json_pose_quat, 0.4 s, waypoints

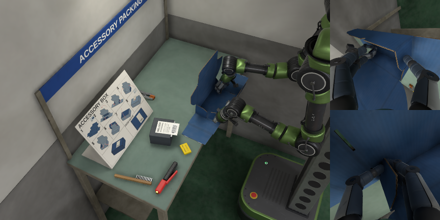R 531 -105 838, 31 22 -92, 36 87 33, 0, tips 0 -9 140, 12 7 145, -12 2 145. L 436 93 910, 27 -71 -65, 41 70 -58, 81, tips 0 51 146, 12 -48 147, -12 -47 147. Base. Camera 115 1199 2259, 34 -55 -76, -88 -47 -5
{"right": {"position": [0.531, -0.105, 0.838], "rotation": [0.133, 0.207, 0.959, 0.143], "gripper": 0.000, "thumb": [0.000, -0.009, 0.140], "index": [0.012, 0.007, 0.145], "middle": [-0.012, 0.002, 0.145]}, "left": {"position": [0.436, 0.093, 0.910], "rotation": [0.211, 0.147, 0.897, -0.359], "gripper": 0.081, "thumb": [0.000, 0.051, 0.146], "index": [0.012, -0.048, 0.147], "middle": [-0.012, -0.047, 0.147]}, "base": [0.000, 0.000, 0.000]}

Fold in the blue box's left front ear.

{"right": {"position": [0.529, -0.106, 0.826], "rotation": [0.129, 0.205, 0.960, 0.141], "thumb": [0.000, 0.003, 0.135], "index": [0.012, -0.010, 0.138], "middle": [-0.012, -0.010, 0.138]}, "left": {"position": [0.399, 0.045, 0.905], "rotation": [0.221, 0.258, 0.853, -0.396], "gripper": 0.079, "thumb": [0.000, 0.047, 0.146], "index": [0.012, -0.048, 0.146], "middle": [-0.012, -0.048, 0.147]}, "base": [0.000, 0.000, -0.001]}
